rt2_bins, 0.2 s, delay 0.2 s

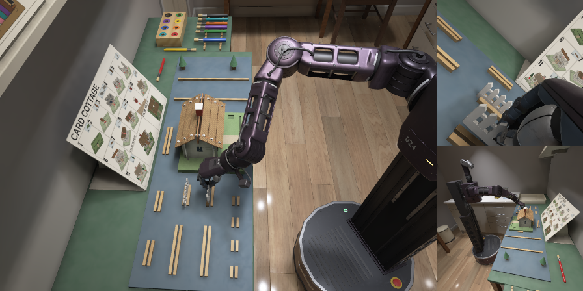R 604 -213 74, 10 -5 -99, 91 -40 11, 0, tips 13 36 104, 19 45 105, 5 45 105, -8 35 48, -18 35 43. Base. Camera 709 240 877, -18 -58 -80, -93 36 -5

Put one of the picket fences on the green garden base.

0 117 116 160 128 128 128 255 128 128 128 128 128 128 128 128 128 128 128 128 128 128 128 128 128 128
